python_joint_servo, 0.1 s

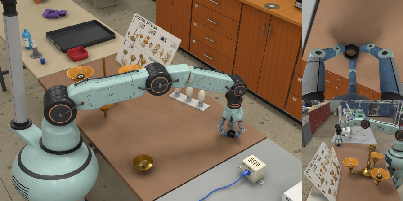R joints 32 69 34 4 68 -120, 586 -386 17, 4 -2 -100, 7 100 -2, 41, tips 0 -29 146, 24 14 146, -24 14 146. Torso joints 287. Base. Camera -629 -1047 1150, 59 56 -58, 69 -72 0
arm.servo_j([0.567, 1.213, 0.600, 0.074, 1.184, -2.088])
arm.gripper.move(0.041)
arm.move_thumb(0.000, -0.029, 0.146)
arm.move_index(0.024, 0.014, 0.146)
arm.move_middle(-0.024, 0.014, 0.146)
torso.move(0.287)
base.move(0.000, 0.000, 0.000)

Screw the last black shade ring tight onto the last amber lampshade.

arm.servo_j([0.567, 1.196, 0.638, 0.073, 1.196, -2.089])
arm.gripper.move(0.038)
arm.move_thumb(0.000, -0.027, 0.146)
arm.move_index(0.022, 0.013, 0.145)
arm.move_middle(-0.021, 0.012, 0.146)
